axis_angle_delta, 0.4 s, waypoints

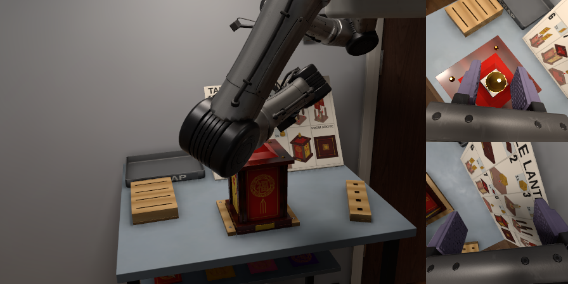R 364 -240 337, 34 -3 -94, 32 -94 14, 94. L 267 40 252, 76 -11 -64, -15 -99 0, 44. Base. Camera -89 939 593, 43 -82 -36, -89 -44 -6

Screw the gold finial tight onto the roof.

right position: 0.0 0.0 0.0
left position: 0.1 -0.1 -0.3; rotation: 0.15 0.99 0.00 28.8
base: 0.0 0.0 0.0
